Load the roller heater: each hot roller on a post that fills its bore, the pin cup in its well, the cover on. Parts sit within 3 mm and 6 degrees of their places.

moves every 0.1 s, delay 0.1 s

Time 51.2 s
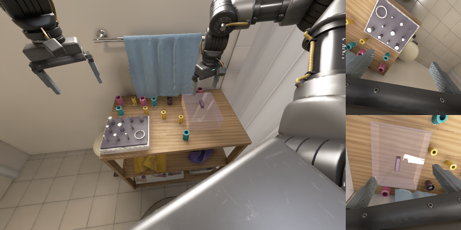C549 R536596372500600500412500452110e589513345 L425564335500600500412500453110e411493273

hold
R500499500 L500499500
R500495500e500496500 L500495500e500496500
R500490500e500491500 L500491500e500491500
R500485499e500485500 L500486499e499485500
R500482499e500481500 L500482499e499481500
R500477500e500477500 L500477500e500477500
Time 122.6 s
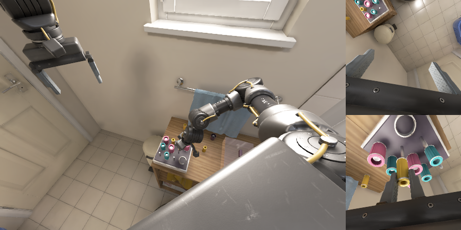C549 R509679343477594525426500433021e576586352 L425564335500600500412500453110e411493273

hold
hold
hold
hold
hold
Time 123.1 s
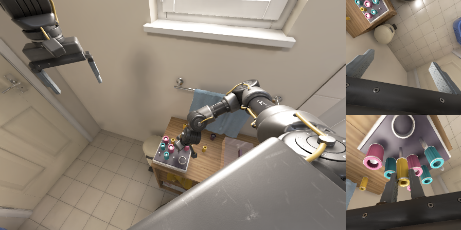C549 R508681343477594525426500433021e576587352 L425564335500600500412500453110e411493273

R500502500
R500506499
R500508499500501499500
R500509500
R500513500
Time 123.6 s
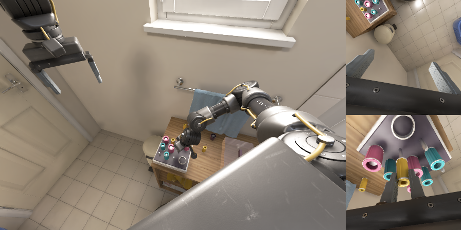C549 R508683343478594525426500433021e575588351 L425564335500600500412500453110e411493273

R500518499
R500521499
R500522500
R500519500
R500513500
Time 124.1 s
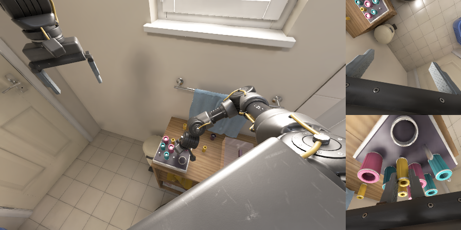C549 R508692343478594525425500433021e575594349 L425564335500600500412500453110e411493273

R500507500
hold
hold
hold
R500501500500500500519
hold
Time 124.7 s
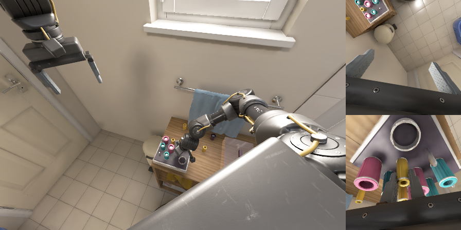C549 R508695343478594525425501433021e575595348 L425564335500600500412500453110e411493273

hold
hold
hold
hold
R500497499
R500488500e501490505
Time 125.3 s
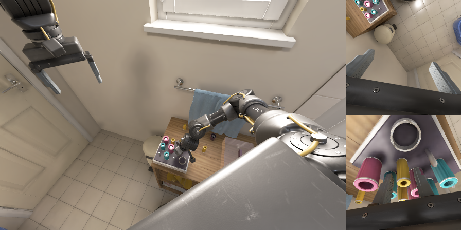C549 R508695343478594525425501433040e575595348 L425564335500600500412500453110e411493273

R501477500
R508473502
R517475503
R532484506
R544494509
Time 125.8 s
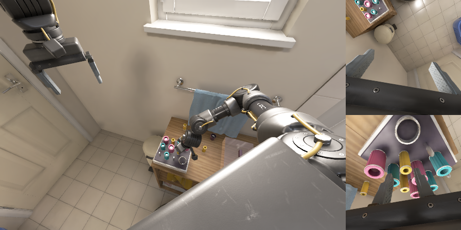C549 R512685344478594526425501433040e583588349 L425564335500600500412500453110e411493273

R552505510e553487483
R554510511500499501500e550487480
R555513511
R554515511
R551516510
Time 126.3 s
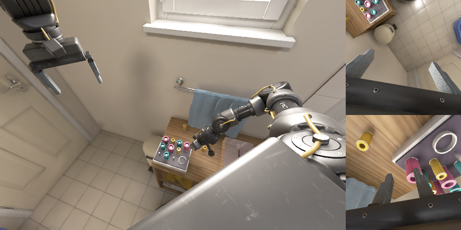C549 R537688349477594525426500433040e606582340 L425564335500600500412500453110e411493273

R545517509
R531518506
R517519504
R505513502
hold
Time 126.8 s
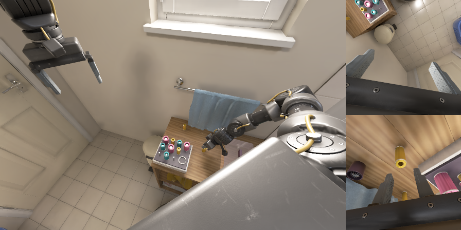C549 R553697352477594525426500433040e612583335 L425564335500600500412500453110e411493273

hold
hold
hold
R500506499
R500513499e493508502
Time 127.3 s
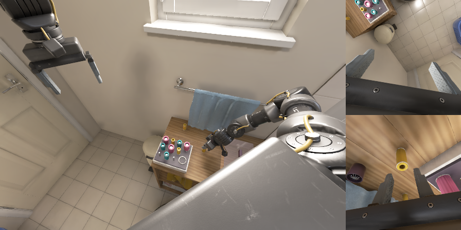C549 R553697352477594525426500433040e611583335 L425564335500600500412500453110e411493273

R500519499e490511503
R500520499e490513502
R500517499e492512500
R501513500501501500500e494509500
R500507500
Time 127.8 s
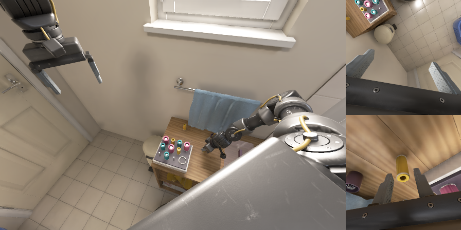C549 R553706351477594525426500433040e607589335 L425564335500600500412500453110e411493273

hold
hold
hold
R500500500500500500460
hold
hold
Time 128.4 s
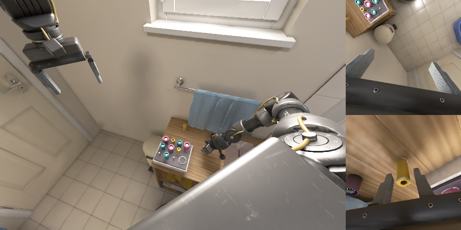C549 R553707352477594526425500433035e607589336 L425564335500600500412500453110e411493273

hold
hold
hold
R499493499
R498480499
R495467499
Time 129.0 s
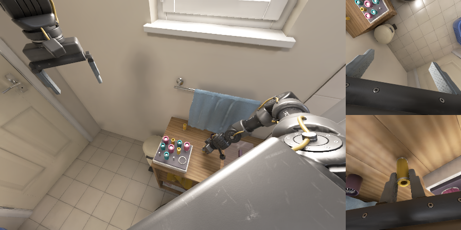C549 R553706351477594526425500433023e608588335 L425564335500600500412500453110e411493273

R489457498
R481454497
R474458496
R466464494e488489514
R459469493e476494520
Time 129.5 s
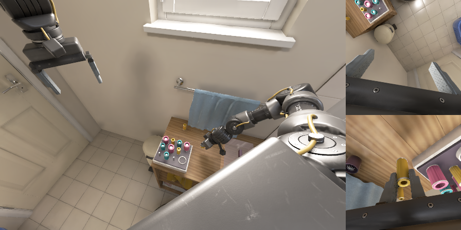C549 R545686350477594526425500433023e610579338 L425564335500600500412500453110e411493273

R452474492e465499525
R447479491e455505527
R444485490e444507529
R442490490e435509527
R442494489e431508524
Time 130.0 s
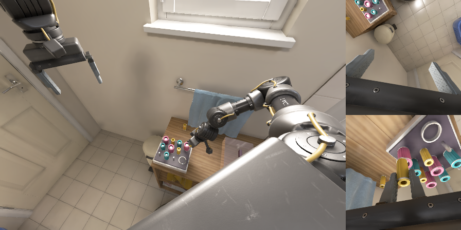C549 R521675346477594526425500433023e588580350 L425564335500600500412500453110e411493273

R442497489e429507519
R442499490
R442501490
R444504490
R447507490500499500500
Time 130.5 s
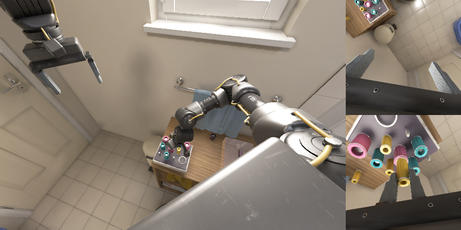C549 R493674341477594526426500433023e554585355 L425564335500600500412500453110e411493273

R457512491e454510493
R471516494
R486515497
hold
hold
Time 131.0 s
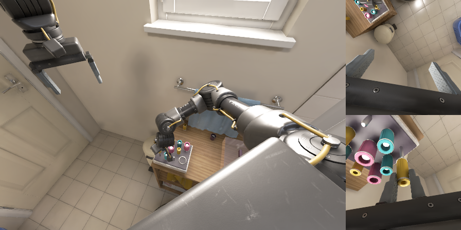C549 R477681338477594526426501433023e541589353 L425564335500600500412500453110e411493273

hold
R500500500
hold
R500503501499501500500
R500507501
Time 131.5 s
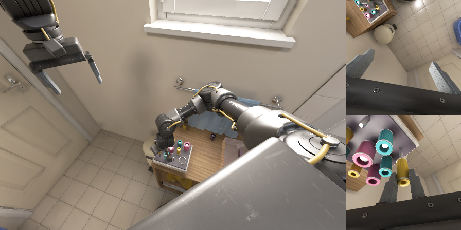C549 R477681338477594526426500433023e541590353 L425564335500600500412500453110e411493273

R501509501
R500510499
R500513499
R500517500
R500521500
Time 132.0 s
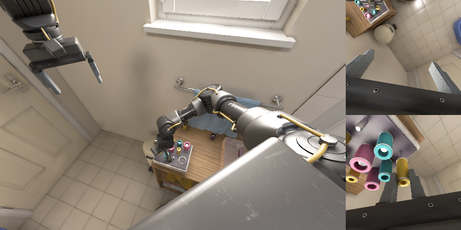C549 R477686338477594525426500433023e542594351 L425564335500600500412500453110e411493273

R500522500e499510495
R500519500e498508496
R500513501e498505497
R499507500e500505497
hold
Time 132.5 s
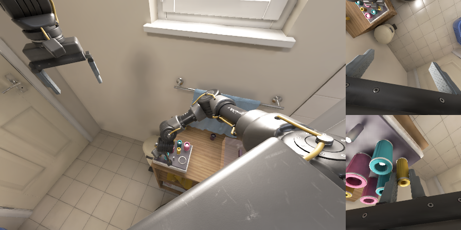C549 R477695338477594525426500433023e541597349 L425564335500600500412500453110e411493273

hold
hold
R500502501500499500514
hold
hold
R499501500
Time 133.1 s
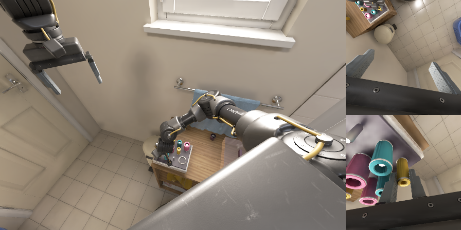C549 R477695339477594525426500433037e542598349 L425564335500600500412500453110e411493273

hold
hold
R500492499
R500479500
R502469504500502500500
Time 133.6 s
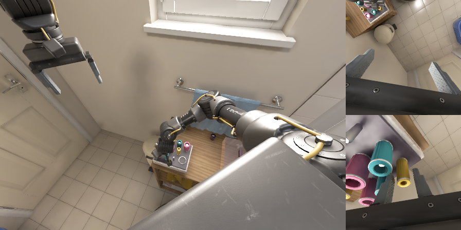C549 R477694338477594525426500433037e542596350 L425564335500600500412500453110e411493273

R507466510500504500500e506479511
R516473521501507501500e515479511
R525482535502511502500
R533493545503514502500
R537501550503516502500
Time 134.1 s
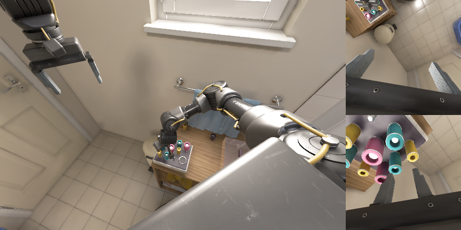C549 R484681348479593529419500442037e552588354 L425564335500600500412500453110e411493273

R537507550504516502500e535495501
R537511550504517502500e530497499
R537513550504516501500e526499498
R537513549504516501500e523503496
R537513550505516501500e519503496
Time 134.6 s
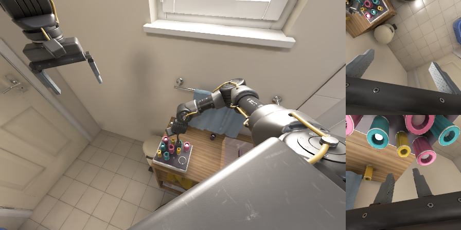C549 R502685373486591540406500466037e567587354 L425564335500600500412500453110e411493273

R537513550505516502500e515504496
R537514548505516501500e510505496
R534514545504515501500e505507496
R527515536503512500500e499509496
R517518522502507500500e495511496
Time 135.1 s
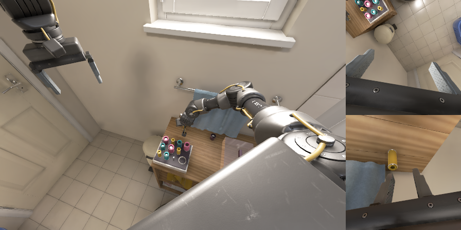C549 R519692396496587548400500492037e570590352 L425564335500600500412500453110e411493273

R508516510
R502509503501501500500
hold
hold
hold
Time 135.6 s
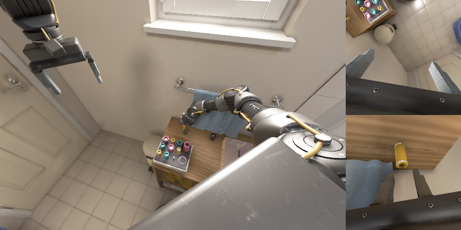C549 R523697400498587550400500496037e569593351 L425564335500600500412500453110e411493273

R499506500500500500503
R499513501
R499519500
R499521500
R500518500
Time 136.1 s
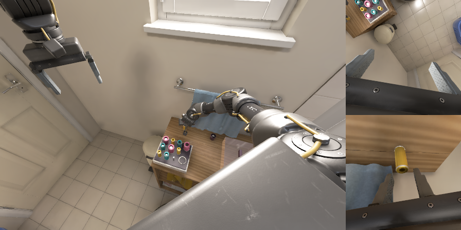C549 R522703400498587550400500496040e566597349 L425564335500600500412500453110e411493273

R500513500
R500507499
hold
R500500500
hold
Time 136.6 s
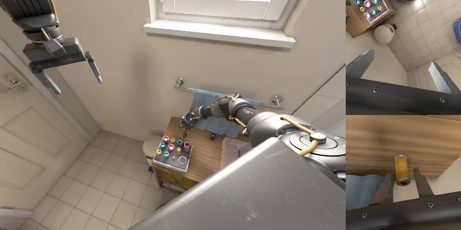C549 R522707400498587550400500496040e564600348 L425564335500600500412500453110e411493273

hold
R500500500500500500460
hold
hold
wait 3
R500492499
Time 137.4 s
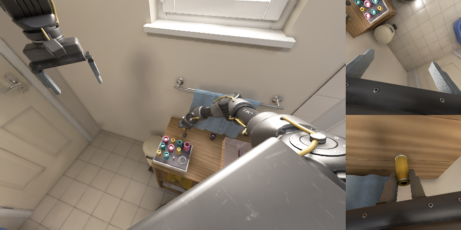C549 R522707400498587550400500496023e564600348 L425564335500600500412500453110e411493273

R499480497500499500500e511484507
R498467493500498500500e518476510
R495460485500495500500e522472510
R492458474500493500500e524473508
R488459464500490500500e524476505
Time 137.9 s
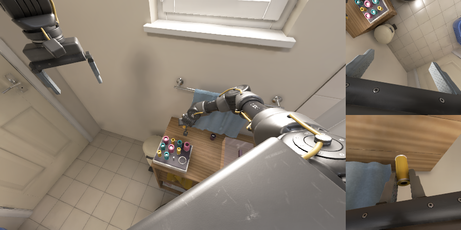C549 R520692395495586550400500490023e572589351 L425564335500600500412500453110e411493273

R486465457500488500500e519481503
R484471452500486500500e514485502
R483476447499484500500
R481481444499484500500
R481485443500484499500
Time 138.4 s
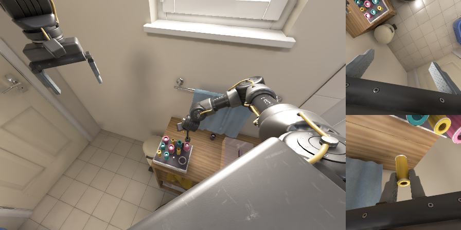C549 R513678371483587547405500468023e579583352 L425564335500600500412500453110e411493273

R480488442500483500500e494504500
R481491442500483500500e489505501
R481493442500483500500
R481498444500484500500
R483504447500485500500
